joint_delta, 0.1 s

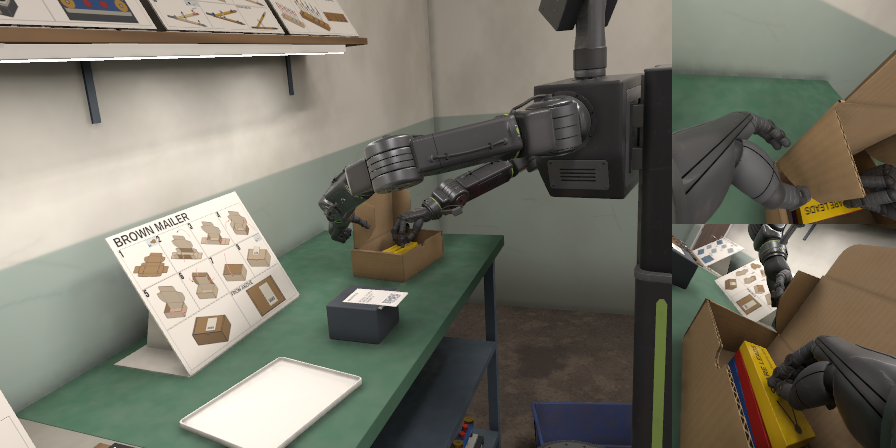R joints 57 40 -86 98 34 -14 38, 529 -8 57, 22 41 -88, 60 65 45, 0, tips 13 43 101, 22 42 105, 4 46 103, -9 35 51, -18 34 46. L joints 83 49 -106 85 130 -25 32, 583 129 131, -20 -82 -53, -95 2 32, 51, tips 14 -8 104, 20 -69 105, 7 -74 104, -8 -35 54, -18 -33 49. Torso joints 725. Base. Camera -259 1371 517, 57 -79 -24, -82 -57 -9

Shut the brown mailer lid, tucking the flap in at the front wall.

R500492487481508507498500t498495502i500499500m500500503l500501499 L501524511510485494472490t499492500i500505500m498500501r500501502l500500501 T499 B500500500
